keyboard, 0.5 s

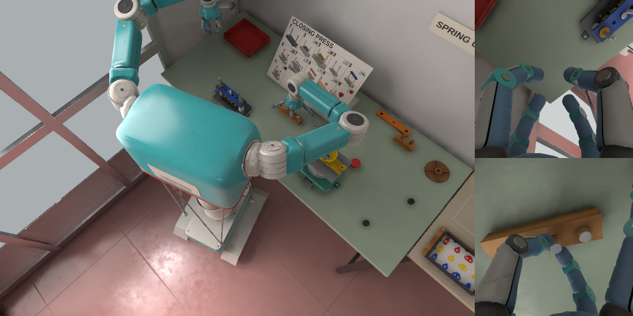R 179 1212 744, 0 100 1, -27 1 -96, 7, tips 0 -10 123, 89 0 114, 0 11 123, -90 0 114. L -158 954 1002, 0 100 0, 69 0 -72, 32, tips 0 23 123, 23 0 123, 0 -22 123, -23 0 123. Base. Camera 1258, -5 92 39, 100 6 0

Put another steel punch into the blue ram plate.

R> a1 r26 s1 x7 thumb 0 -1 1 index -8 0 4 middle 0 2 1 ring 6 0 3 L> x1
